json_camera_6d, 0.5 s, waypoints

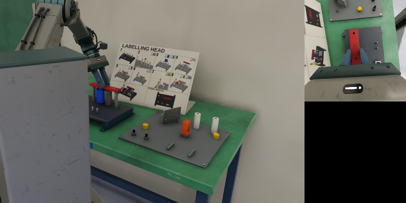R -206 -73 1199, 38 92 9, -50 29 -82, 27. Base. Camera 497, 5 -93 -36
{"arm": {"position": [-0.206, -0.073, 1.199], "rotation": [0.779, -0.268, -0.567, -0.497, 0.288, -0.818], "gripper": 0.027}, "base": [0.000, 0.000, 0.000]}

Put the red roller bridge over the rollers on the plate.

{"arm": {"position": [-0.207, -0.067, 1.202], "rotation": [0.778, -0.268, -0.568, -0.498, 0.289, -0.818], "gripper": 0.040}, "base": [0.000, 0.000, 0.000]}
